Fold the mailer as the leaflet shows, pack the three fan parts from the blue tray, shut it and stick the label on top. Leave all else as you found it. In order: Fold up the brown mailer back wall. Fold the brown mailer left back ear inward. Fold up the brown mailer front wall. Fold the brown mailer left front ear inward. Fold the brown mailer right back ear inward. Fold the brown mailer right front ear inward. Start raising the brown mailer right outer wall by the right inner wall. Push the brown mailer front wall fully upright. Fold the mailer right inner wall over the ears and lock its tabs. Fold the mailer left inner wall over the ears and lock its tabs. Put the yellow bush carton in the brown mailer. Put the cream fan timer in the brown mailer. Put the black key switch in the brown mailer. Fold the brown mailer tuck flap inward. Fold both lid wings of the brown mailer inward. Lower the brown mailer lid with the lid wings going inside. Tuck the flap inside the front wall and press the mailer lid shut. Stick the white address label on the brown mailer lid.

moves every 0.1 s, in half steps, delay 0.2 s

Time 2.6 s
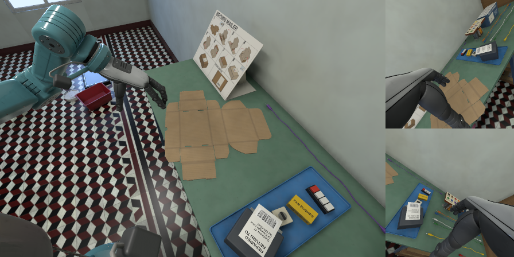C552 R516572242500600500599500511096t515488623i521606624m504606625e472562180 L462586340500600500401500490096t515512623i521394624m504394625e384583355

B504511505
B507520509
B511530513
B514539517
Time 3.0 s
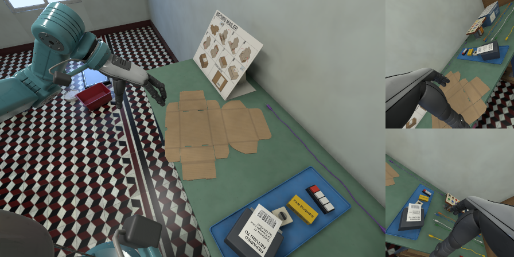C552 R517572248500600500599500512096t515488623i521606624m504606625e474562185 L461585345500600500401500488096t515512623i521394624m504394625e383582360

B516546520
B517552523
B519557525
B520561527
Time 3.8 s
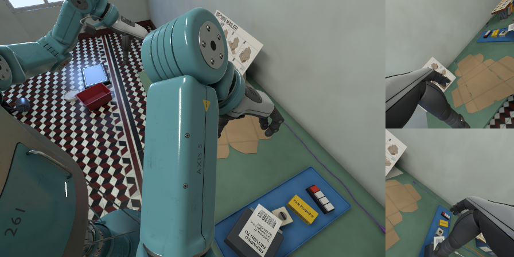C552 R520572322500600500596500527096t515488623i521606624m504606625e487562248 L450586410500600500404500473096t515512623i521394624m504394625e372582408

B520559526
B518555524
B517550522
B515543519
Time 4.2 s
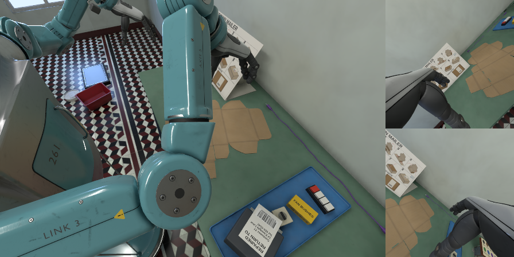C552 R518572355500600500594500534096t515488623i521606624m504606625e490562284 L442586438500600500406500466096t515512623i521394624m504394625e363582434

B512535516
B509527512
B506518508
B503508504
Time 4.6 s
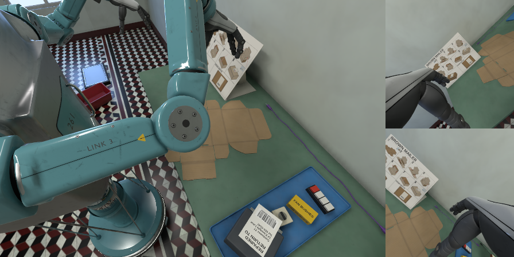C552 R514572380500600500592500539096t515488623i521606624m504606625e490562306 L434586459500600500408500461096t515512623i521394624m504394625e356582450

hold
hold
hold
hold
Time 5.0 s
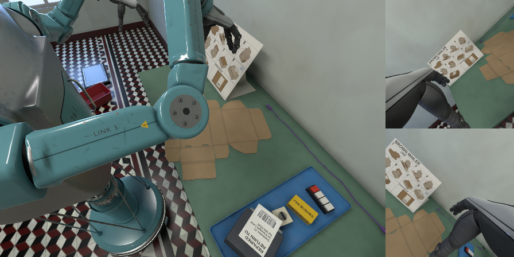C552 R514572381500600500592500539096t515488623i521606624m504606625e490562309 L434586459500600500408500461096t515512623i521394624m504394625e355582451

hold
hold
R503516491500496500500e508504483 L517514489501502502500
R505536482497492499500e515508464 L537530480501504502500
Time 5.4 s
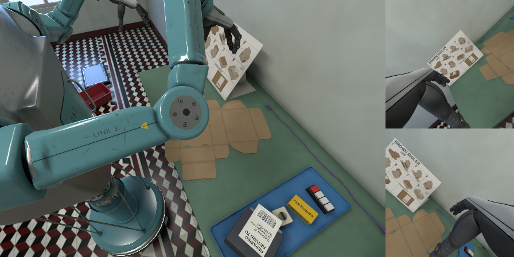C552 R514572381500600500592500540096t515488623i521606624m504606625e490562309 L434586459500600500408500461096t515512623i521394624m504394625e355582451

R509558470494490499500e520512446 L559546469504506502500
R512570464493488500500e521512436 L572556460505508504500e534484516
R513578461494486502500e518518433 L577564457505510504500e555502512
R513578461494484502500e513528439 L580564458504510502500e572530501
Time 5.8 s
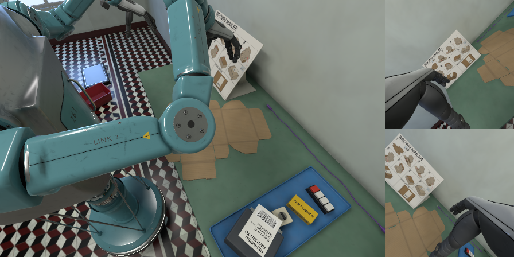C552 R516583376501600497589500545096t515488623i521606624m504606625e494564299 L444594454497600502406498465096t515512623i521394624m504394625e359579454

R511576462496484501500 L581564457504510502500e583550489
R511576462494486499500 L581562457505510504500e586556478
R513576461493486500500 L580562455505510504500
R513576461493486500500e491546456 L579564456505510504500
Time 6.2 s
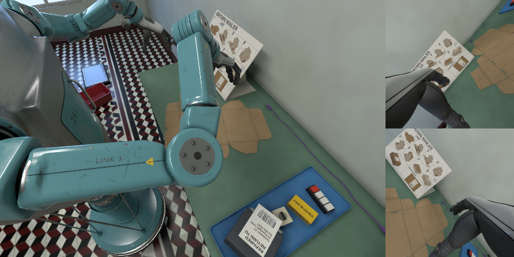C552 R518599368502600493584502555096t515488623i521606624m504606625e496571287 L461608445494600506404496471096t515512623i521394624m504394625e375587452

R513576461494484499500 L579564456504510502500
R513576461494484499500 L577564457504510502500
R511576462493486500500 L577562457505510504500
R511576462493486500500 L577564457505510504500
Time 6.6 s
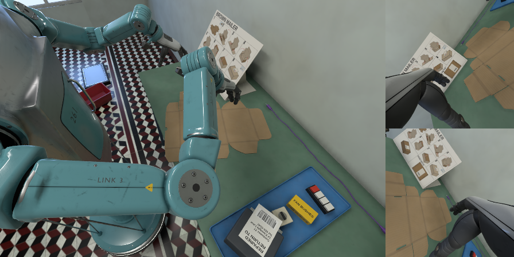C552 R521615360503599489577505564096t515488623i521606624m504606625e494579278 L477621437492599509403494478096t515512623i521394624m504394625e391596445

R511576462494486499500 L580564458504510502500
R513576461494486499500 L578564459504510502500
R512576459494486499500 L577562457505510504500
R513576461494486502500 L577564457505508504500
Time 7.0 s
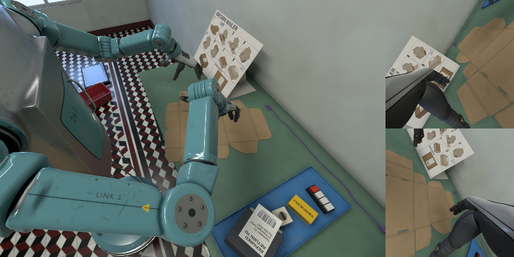C552 R524632350506599484569508572096t515488623i521606624m504606625e491585270 L495636427489598514401491486096t515512623i521394624m504394625e406600435

R511576462494484502500e489512472 L578564459504508502500
R511574462494486499500e489510476 L576562460504510502500
R508562468496488498500 L564552466504508502500
R505548475497490499500 L547540474501506502500
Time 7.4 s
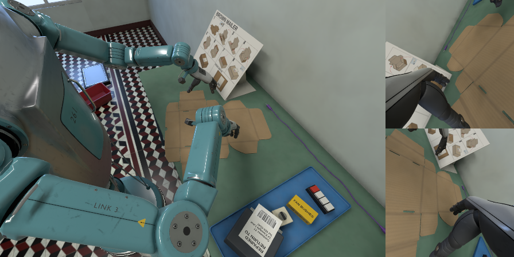C552 R526646343507598481562511578096t515488623i521606624m504606625e488588264 L510647419487598517401488491096t515512623i521394624m504394625e421600423

R504526488 L525522486
L509508496
R500500500
hold
